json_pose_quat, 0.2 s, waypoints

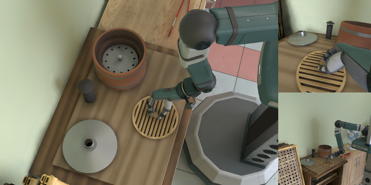R 432 222 40, 12 57 -81, 98 -20 0, 13, tips 15 31 124, 21 59 125, 4 58 125. Camera 370 659 1331, 10 -36 -93, -96 -28 0
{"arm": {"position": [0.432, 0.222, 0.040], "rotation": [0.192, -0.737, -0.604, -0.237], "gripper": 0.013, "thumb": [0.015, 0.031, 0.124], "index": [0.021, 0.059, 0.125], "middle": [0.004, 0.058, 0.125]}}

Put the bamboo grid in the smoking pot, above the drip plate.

{"arm": {"position": [0.432, 0.222, 0.047], "gripper": 0.000, "thumb": [0.015, 0.036, 0.123], "index": [0.021, 0.055, 0.124], "middle": [0.004, 0.055, 0.125]}}
